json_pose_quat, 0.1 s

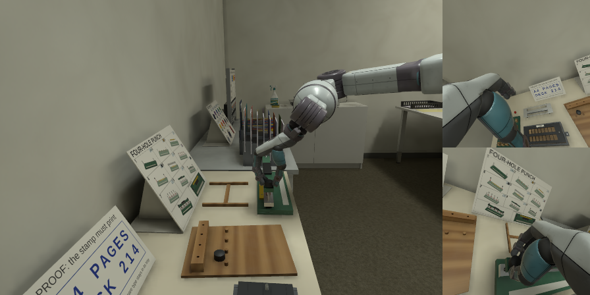R 653 -318 121, 1 2 -100, 77 -64 0, 21, tips 20 36 153, 33 78 154, 8 77 153. L 724 149 590, 0 0 -100, -99 -12 0, 119, tips 22 14 152, 30 -130 154, 6 -130 154. Camera 868 541 479, -7 -96 -26, -100 8 -4
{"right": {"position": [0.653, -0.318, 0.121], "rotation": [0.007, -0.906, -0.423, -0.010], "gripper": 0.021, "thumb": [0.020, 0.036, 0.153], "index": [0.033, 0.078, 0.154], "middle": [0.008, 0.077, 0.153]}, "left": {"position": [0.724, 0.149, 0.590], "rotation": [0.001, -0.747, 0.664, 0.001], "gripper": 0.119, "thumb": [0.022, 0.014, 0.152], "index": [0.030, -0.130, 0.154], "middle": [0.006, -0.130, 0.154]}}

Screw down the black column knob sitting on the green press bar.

{"right": {"position": [0.654, -0.319, 0.121], "rotation": [-0.002, -0.978, -0.208, -0.004], "gripper": 0.006, "thumb": [0.022, 0.047, 0.150], "index": [0.033, 0.075, 0.153], "middle": [0.009, 0.075, 0.153]}, "left": {"position": [0.725, 0.149, 0.589]}}
